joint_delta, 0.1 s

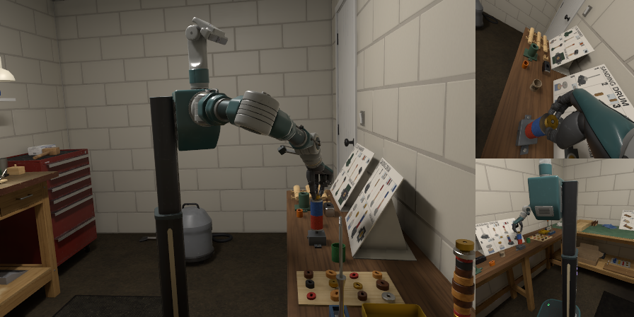R joints 87 80 -112 124 72 -33 5, 421 -210 179, 0 1 -100, 72 69 1, 21, tips 14 27 124, 24 63 126, 6 63 125, -10 42 56, -22 42 51. Torso joints 799. Base. Camera -111 -1448 515, 20 97 -14, 98 -21 -5

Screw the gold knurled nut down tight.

R463497527555263433850485t503518495i498491497m500494497r500500500l500500500
